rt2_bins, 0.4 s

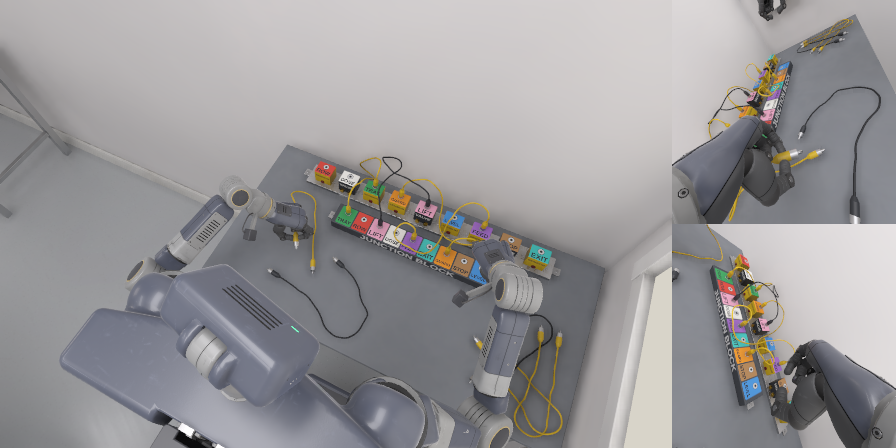R 523 -287 225, 23 -14 -96, 76 64 9, 10, tips 17 29 106, 17 65 108, 6 43 75, -10 40 66, -22 39 60. L 438 184 122, -6 -9 -99, -52 85 -5, 2, tips 17 -34 106, 18 -57 108, 7 -45 63, -10 -43 56, -22 -42 50. Base. Camera -14 -200 1236, 42 24 -87, 45 -89 -3

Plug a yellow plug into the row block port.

0 128 128 128 128 128 128 229 128 128 128 128 128 128 128 128 128 128 128 128 128 128 128 157 111 141 149 87 158 255 128 128 128 128 128 128 128 128 128 128 128 128 128 128 128 128 128 128
